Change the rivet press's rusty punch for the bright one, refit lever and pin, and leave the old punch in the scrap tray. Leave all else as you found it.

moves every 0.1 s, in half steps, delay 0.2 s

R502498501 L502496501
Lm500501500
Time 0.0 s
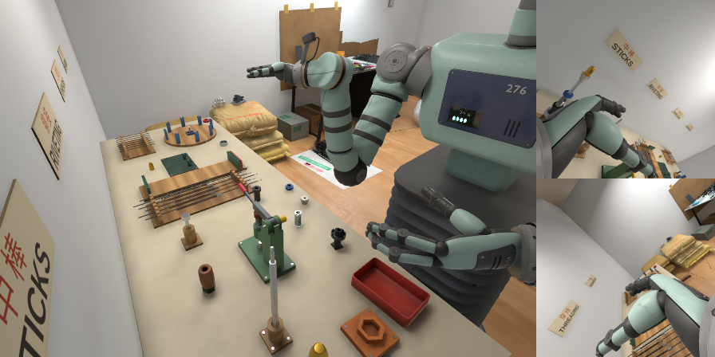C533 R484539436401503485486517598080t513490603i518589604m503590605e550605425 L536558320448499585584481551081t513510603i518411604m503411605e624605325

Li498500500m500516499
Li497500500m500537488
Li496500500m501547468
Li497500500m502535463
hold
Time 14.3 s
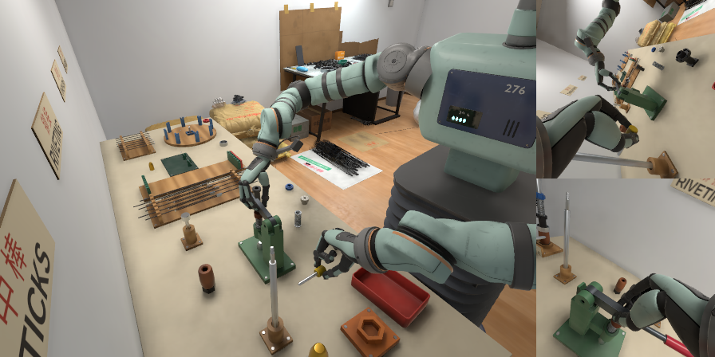C533 R486603385518594471415500448007t513528604i518549605m503548605e519566482 L517604336464593502550521416004t513471604i513448605m505462552e608547290

R502464529498492499500
R501506551496490499500
R498550570497486497500e536508553
R497570578497482497500
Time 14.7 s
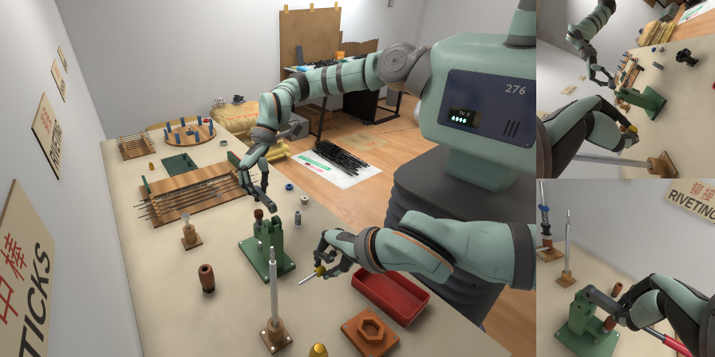C533 R486595388519594471416500445007t513529604i518548605m504548606e518560486 L517604336464593502550521416004t513471604i513448605m505462552e608547290

R498574580497482497500
R499576578499484497500 Lt500492497
R501578573498484499500
R500580558500488500500
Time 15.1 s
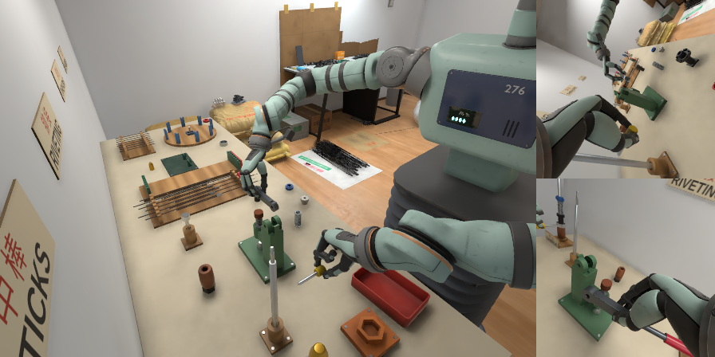C533 R485609405525592471424500435007t513529604i518548606m504548606e527561498 L516604337464593501550521416004t513471604i513447605m505462552e608547290

R501580539500492500500
R501566520
R504550508
R504534501
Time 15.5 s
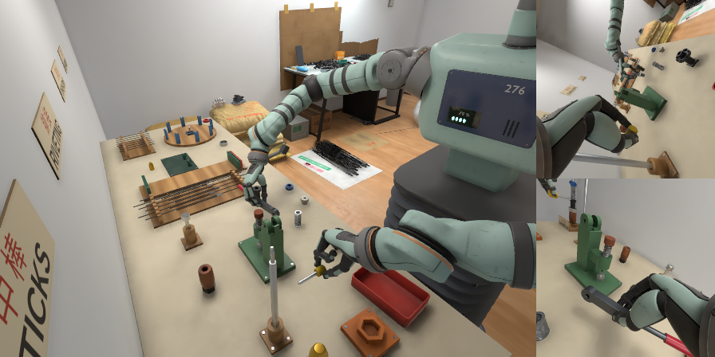C533 R485628418529592472430500429007t513529604i518548606m504548606e534568502 L517604337464593501550521416003t512471604i513447605m505462552e608547290

R503522499
R503516499
R504510499
R502502501
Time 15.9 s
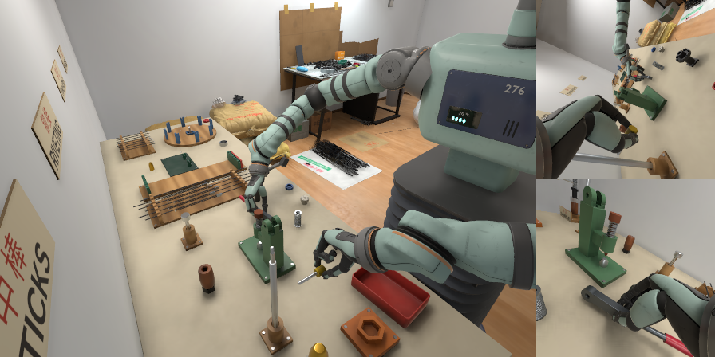C533 R485638419529592472430500429007t513529604i518548606m504548606e535574500 L517604337464593501550521416003t512471604i513447605m505462552e608547290

hold
hold
R503498499500498500500t501510497i500493498m500495498
Rt500503499i500498499m500498499
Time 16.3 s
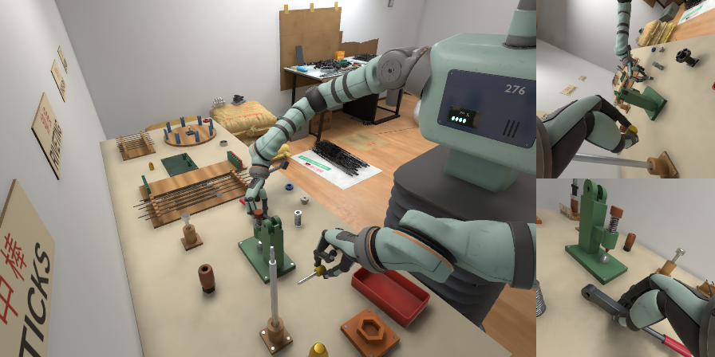C533 R485639419529592472430500429007t513528604i518548605m504548606e536576499 L517604337464593501550521416003t512471604i513447605m505462552e608547290

R503496499t500499500i500501500m500501500
R503494499t500499500i500502500m500502500
R503486499t500499500i500502500m500503500
R502476501t500499500i500503500m500503500
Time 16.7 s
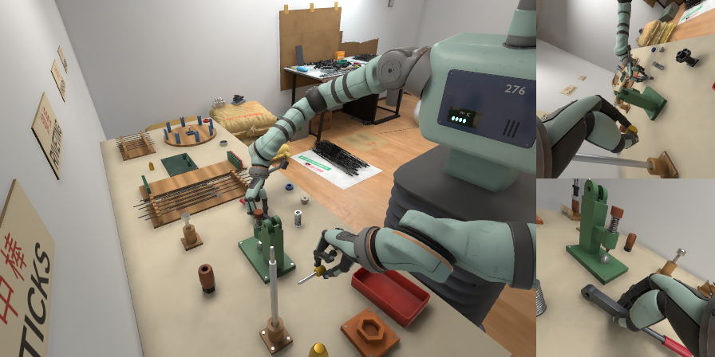C533 R485639419529592472431500428009t513527605i518549605m504548606e536576499 L517604337464593501550521416003t512471604i513447605m505462552e608548290

R502468501t500495500i500507500m500507500
R503462499t500489500i500511500m500511500
R503452497i500511500m500511500
R505440493501500503500t500494500
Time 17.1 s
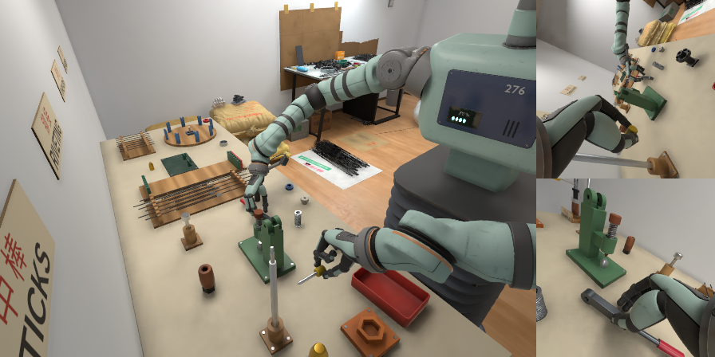C533 R485635419529592472431500428015t513525605i518553605m504553606e535573500 L517604337464593501550521416003t512471604i513447605m505462552e608548290

R504424478504498506500
R505414457508496507500m500501499
R505414434510496512500e462472469
R506420419513494516500e456490452 Lt501493498i502509497
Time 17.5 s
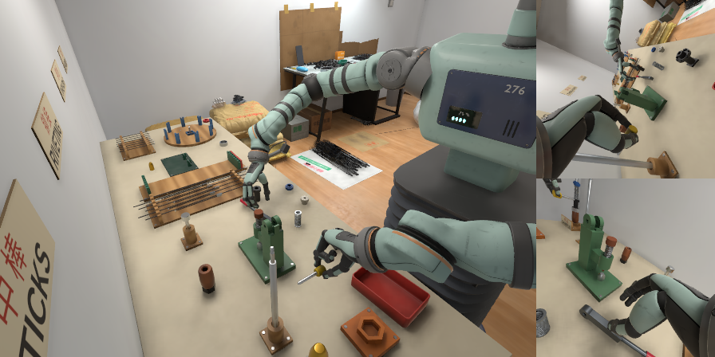C533 R485623417527593474431500428035t513515605i518563605m504563606e532564502 L517604337464593501550521416003t512471604i513447605m505462552e608548290

R507424411517492519500
R507432411517494519500
R505456421513494517500
R507486434510494514500
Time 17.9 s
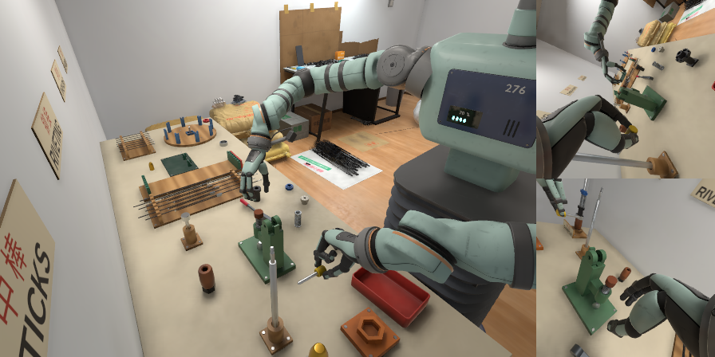C533 R486606400517598486434500424036t513515605i518564605m504563605e522560492 L517604337464593501550521416004t512471604i514448605m505462552e608548290

R505510462505498508500
R502522488503500503500
R502516501
R504504501
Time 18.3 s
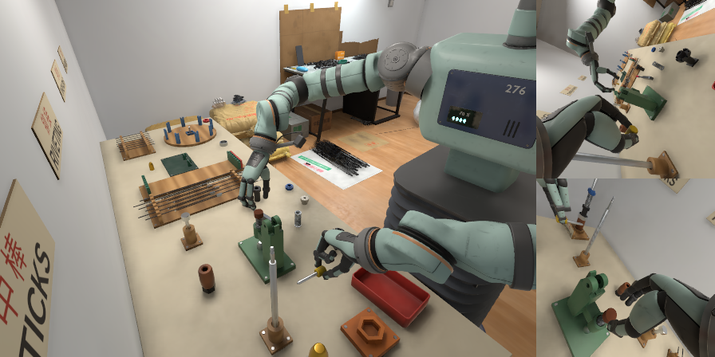C533 R486602387507600494437500423036t513515605i518564605m504563605e516562479 L517604336464593502550521416004t512472604i514448605m505462552e608547290

hold
hold
R503508499t500504500i500497500m500498500
R503518499t500506500i500494500m500495500
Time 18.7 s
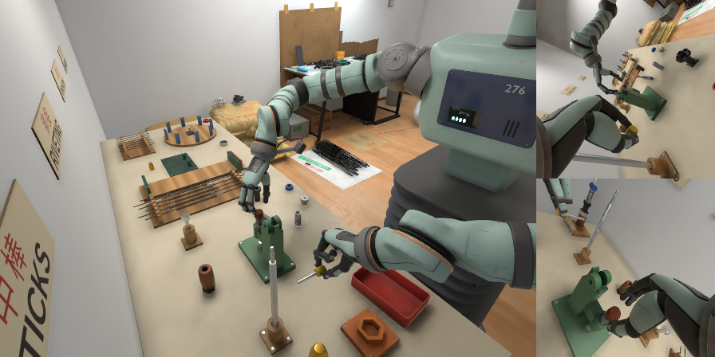C533 R486604387507600495437500422036t513515605i518564605m504563605e516564479 L517604337464593501550521416004t512472604i514448605m505462552e608547290

R502520501t500506500
R503516503t500505500i500494500m500495500
R504510501t500505500i500494500m500496500
R503506499t500505500i500494500m500496500
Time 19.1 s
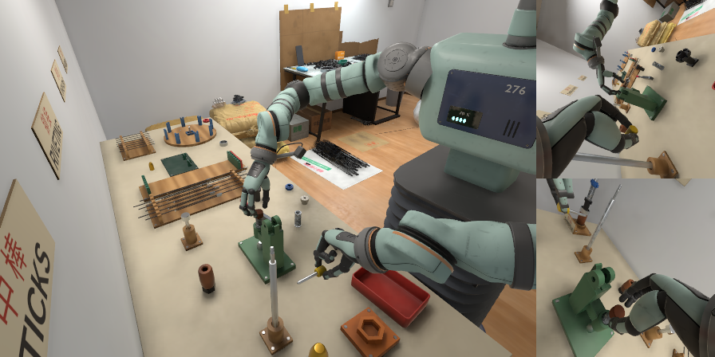C533 R486608386507600495437500422026t513520605i518559606m504560605e517566479 L517604337464593502550521416004t512472604i514448605m505462552e608547290

R503502499t500504500i500494500m500496500
Rt500500499i500499499m500495500
Rt500505499i499496499m499500500
Rt500511497i499493498m500499499 Lt502492498
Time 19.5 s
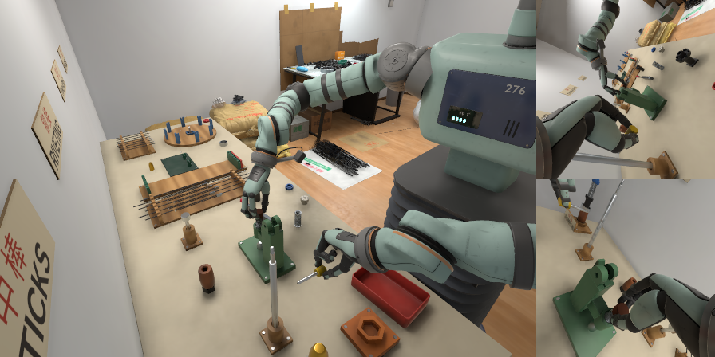C533 R486610386507600495437500422018t513524605i518554606m504555605e517567479 L517604337464593501550521416004t512472604i514448605m505462552e608547290

Rt501512497
Rm500498499
Ri500492497m500497499
R502494501
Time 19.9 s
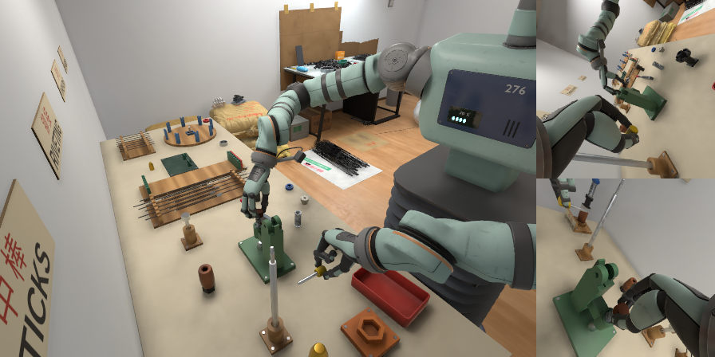C533 R486610386507600495437500422016t513525604i518553606m504555605e517567479 L517604337464593502550521416004t513472604i514448605m505462552e608547290

R502478501
R503458499
R503442499t501511497i499492498
R504430501
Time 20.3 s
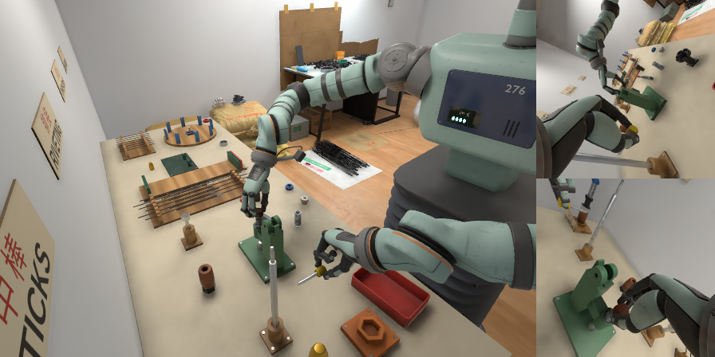C533 R486609387507600495437500422016t513525604i519553605m503555605e517566479 L517604337464593502550521416004t513472604i514448605m505462552e608547290

R504420499t501513496i499490497m500496498
R503416499
R507408498499500497500
R520406492495502496500t502513496
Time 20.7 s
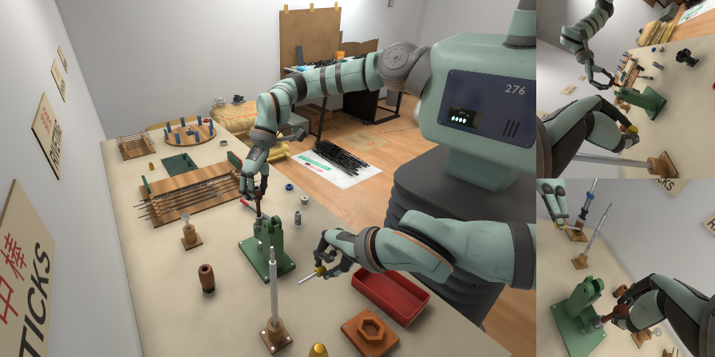C533 R486595387507600495437500422016t513525604i518553606m503555605e514558479 L517604337464593501550521416004t513472604i514448605m505462552e608547290

R548436479489504490500
R577474469483506483500
R590514464482508481500
R590542463482508481500e505556487
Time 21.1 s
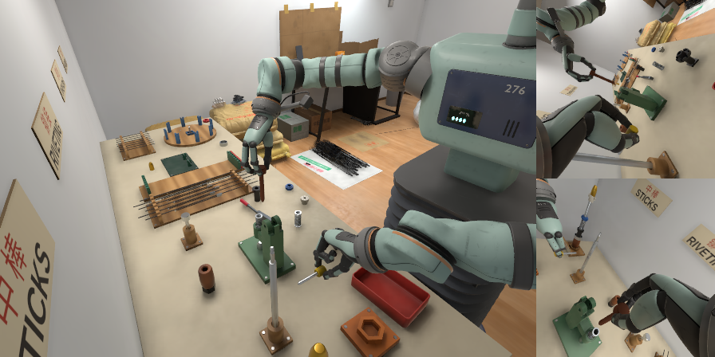C533 R491577384511599490436499424015t513526604i518553606m503555605e512549479 L517604337464593501550521416004t513472604i514448605m505462552e608547290

R588552462479506482500
R588554462480508480500
R588556464480508480500
R590556464479506482500
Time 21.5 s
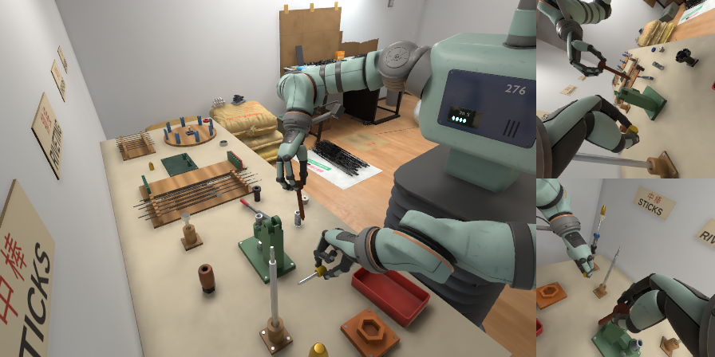C533 R511585375523594475431498428015t513526604i518553606m503554604e514559477 L517604336464593502550521416004t513472604i514448605m505462552e608547290

R590554463479506482500
R590556463482508481500
R590556464482508481500
R587554466479508482500
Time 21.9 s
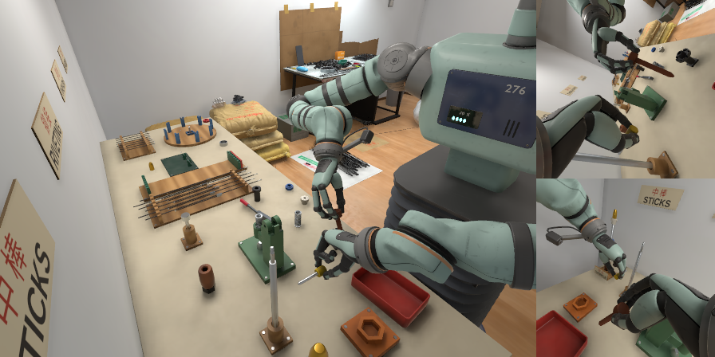C533 R530598366535584459427498432015t513526604i518553606m503554604e520578472 L517604337464593502550521416004t513472604i514448605m505462552e608547290

R577548469483506483500
R567540473486506486500
R550530480489504490500
R533520486492502493500
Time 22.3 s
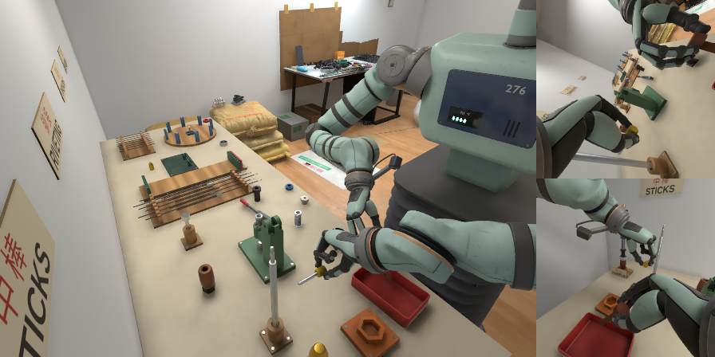C533 R549610358544572446423499437015t513526604i518553606m503554604e536599468 L517604336464593502550521416004t513472604i514448605m505462552e608547290

R517508495
hold
hold
hold
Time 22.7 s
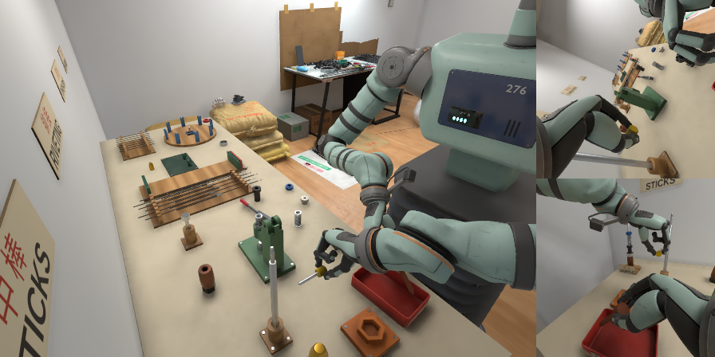C533 R557615354546566441421500439015t513526604i518553606m503554604e545605466 L517604336464593502550521416004t513472604i514448605m505462552e608547290

hold
hold
R500498500
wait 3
R504516499
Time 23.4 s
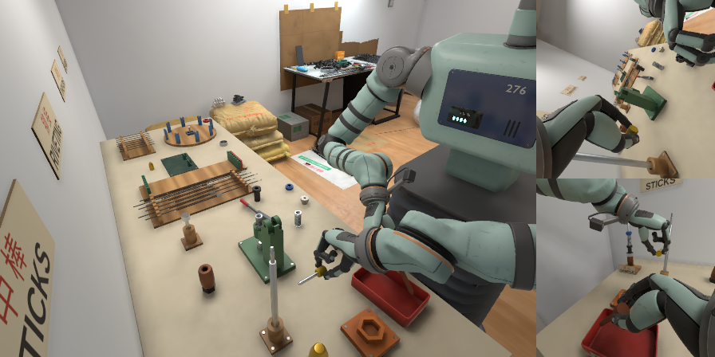C533 R557615354546566441421500438015t513526604i518553606m503554604e545605466 L517604336464593502550521416004t513472604i514448605m505462552e608547290

R505534498
R506536496
R506532496
R505528498
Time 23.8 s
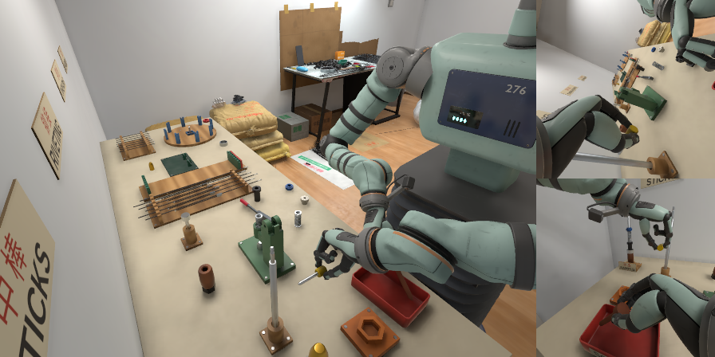C533 R558620354546566441421500438015t513526604i518553606m503554604e547606467 L517604336464593502550521416004t513472604i514448605m505462552e608547290

R504522499
R500518506
R493518512
R491518514
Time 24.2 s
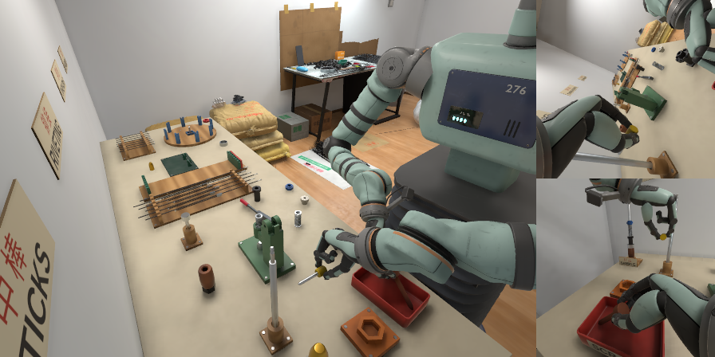C533 R558626353546566441421500438015t513526604i518553606m503554604e550608467 L517604336464593502550521416004t513472604i514448605m505462552e608547290

R491518512
R494518511
R494520511
R497522509
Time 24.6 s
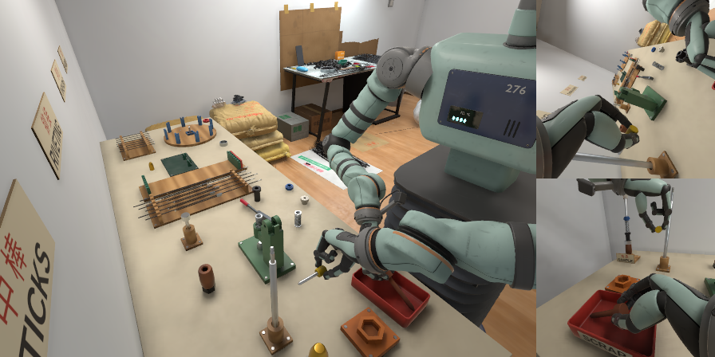C533 R556631356546566440421500438015t513525604i519553605m503554604e550607470 L517604336464593502550521416004t513472604i514448605m505462552e608547290

R497520508
R499510504
hold
hold
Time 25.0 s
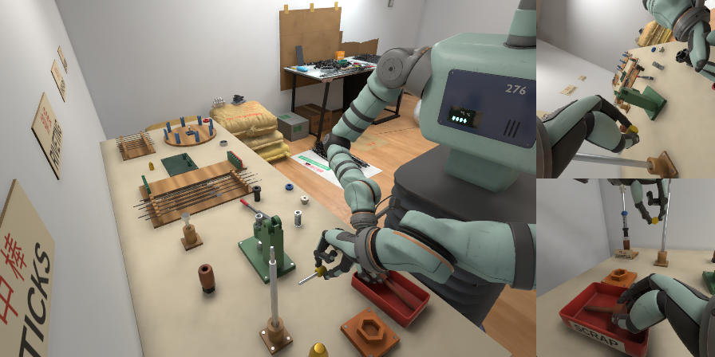C533 R555636358547566440421500438016t513525604i519552605m503555605e550606472 L517604336464593502550521416004t513472604i514448605m505462552e608547290

hold
Rt501507498i499495498m500498499
R502494501t501500500i500499500m500499500
R502484501t500499500i500501500m500501500
R502472501t500499500i500502500m500502500
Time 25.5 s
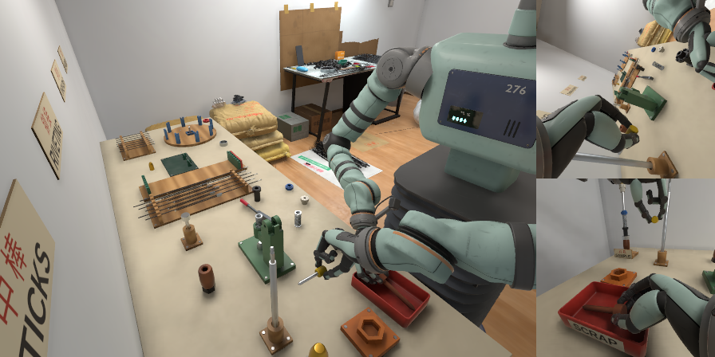C533 R555636358546566441421500438016t513525604i518553605m503555605e550606472 L517604336464593502550521416004t513472604i514448605m505462552e608547290

R502462501t500499500i500502500m500503500e484492496
R502454501t500496500i500506500m500505500e481490495
R502442501t500492500i500509500m500507500e479490494
R497430501m500505500e473488492
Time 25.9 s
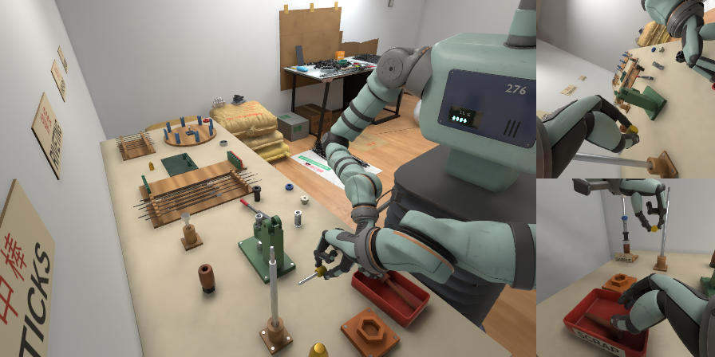C533 R555630358546566441421500439020t513523605i518555605m503557605e549606472 L517604336464593502550521416004t513472604i514448605m505462552e608547290

R485410505502502501500i499504500e457478489
R471396511504502501500
R446406519505500504500
R423424525506502506500
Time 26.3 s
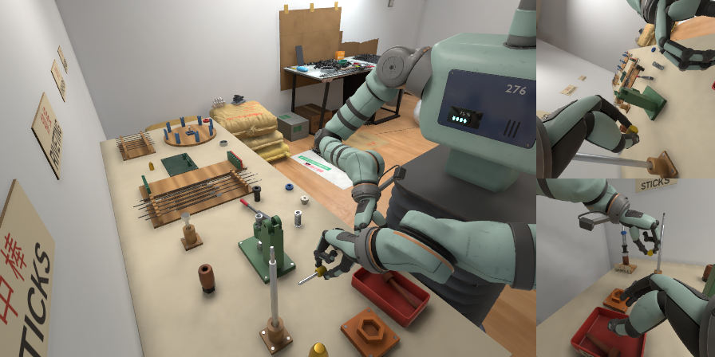C533 R552612359545567441420500439034t513516605i518563605m503563605e542602471 L517604336464593502550521416004t513472604i514448605m505462552e608548290

R406446532508502507500
R395468536512502509500t499500500
R391484537512504509500
R391492537510504508500
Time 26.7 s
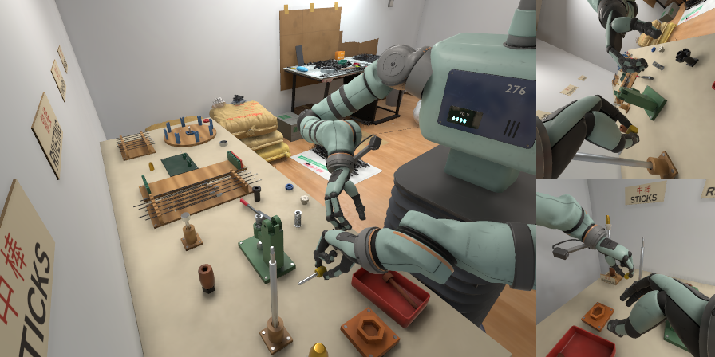C533 R533598365542572445420500440035t513515605i518563605m503563605e527588474 L517604336464593502550521416004t513472604i514448605m505462552e608547290

R391494537512504509500
R391494537512504509500
R391494537512504509500
R391494537512504509500
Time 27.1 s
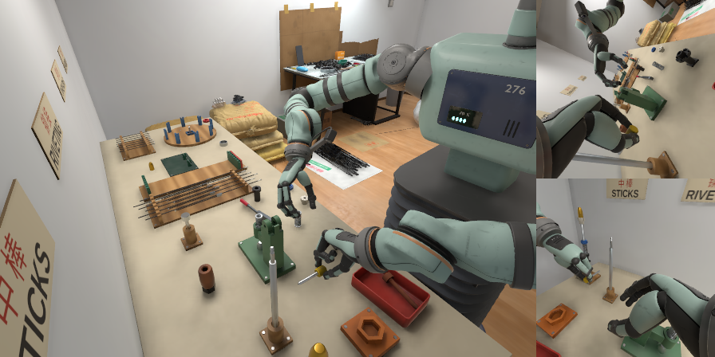C533 R508597373536579450418501442035t512515605i518563605m503563605e521572482 L517604337464593501550521416004t513472604i514448605m505462552e608547290

R391494535512504509500
R391494535512504509500
R391494537512504509500
R391496537511504510500
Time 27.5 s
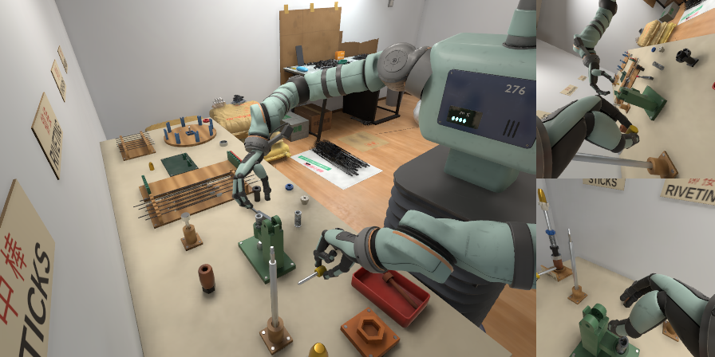C533 R483597382530585457417501444035t512515605i518563605m503563605e517562483 L517604337464593501550521416004t513472604i514448605m505462552e608547290

R391496535513504511500
R394498534514504509500
R396510535514504509500
R404526531512504509500
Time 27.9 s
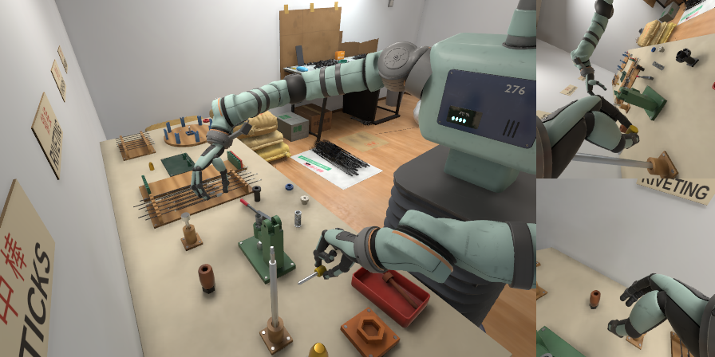C533 R457596390524590464415501447035t512515605i518563605m503563605e514560477 L517604337464593501550521416004t513472604i514448605m505462552e608547290

R430552522508502507500
R461570514506502506500
R485564505
R500544500 L504496501
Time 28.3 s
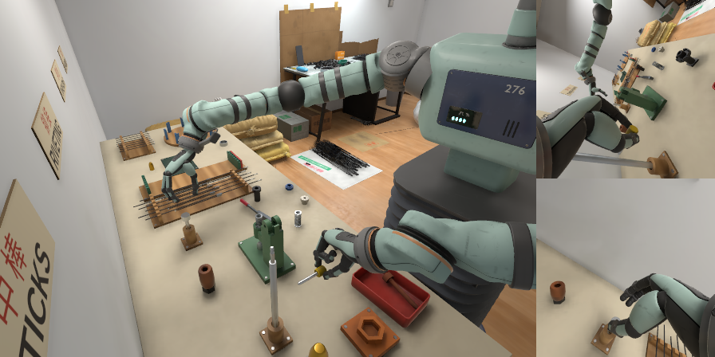C533 R438605396519593469415500448035t512515605i518563605m503563605e511562464 L516604337464593501550521416004t513472604i514448605m505462552e608547290

R505522498
hold
R504498499
hold
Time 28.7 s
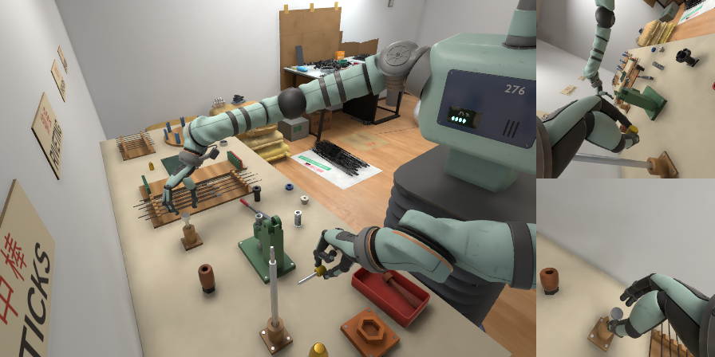C533 R436613397518594470414500449035t512515605i518563605m503563605e511566460 L517604337464593501550521416004t513472604i514448605m505462552e608547290

R504498499t500503500i500497500m501498500
R503506499t500505500i500495500m501496500
R503516499t500505500i500495500m500496500
R501518498t500505500i500495500m500496500
R501514498t500505500i500495500m500496500
